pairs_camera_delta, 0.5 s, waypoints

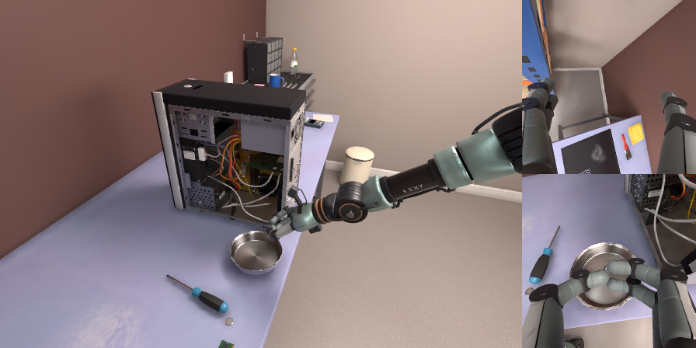R 27 144 734, -74 35 58, 43 -42 80, 0, tips 0 -9 129, 12 7 130, -12 5 130. L -424 247 -493, -62 78 13, -75 -63 19, 126, tips 0 75 145, 12 -74 147, -12 -74 147. Camera 631, 1 -85 -52

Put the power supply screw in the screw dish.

R: position x=-37 y=+13 z=+9 rotation rx=-4.3 ry=+10.7 rz=-10.0 grip=+1 thumb thumb_x=+0 thumb_y=+1 thumb_z=+0 index index_x=+0 index_y=-1 index_z=-1 middle middle_x=+0 middle_y=+0 middle_z=+0 | L: position x=+0 y=+0 z=+0
